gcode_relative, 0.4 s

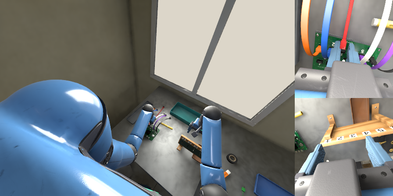R 531 36 232, 0 0 -100, 0 -100 0, 94. L 511 378 43, 17 5 -98, 10 -99 -3, 18. Base. Camera 91 51 920, 52 44 -74, 65 -76 0

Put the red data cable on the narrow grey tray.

T2 G91 G1 X1.2 Y0.7 Z-3.2 A0.2 B1.5 C0.5 S18.1
